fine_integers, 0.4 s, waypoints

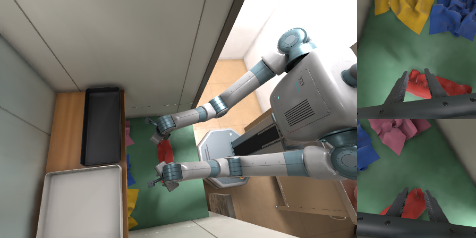R 662 -36 870, 13 -4 -99, -66 -75 -5, 47. L 661 183 870, 13 0 -99, 46 -89 6, 47. Base. Camera 696 257 1850, -16 -38 -91, -98 13 12
66237,-3635,86961,-29247,11092,-2068,4710,66119,18275,87003,30129,7412,2020,4692,0,0,0

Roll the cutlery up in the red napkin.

65367,-4120,87859,-27851,13849,-2034,5610,65234,18917,87969,28847,11146,2022,5592,-2,1,0
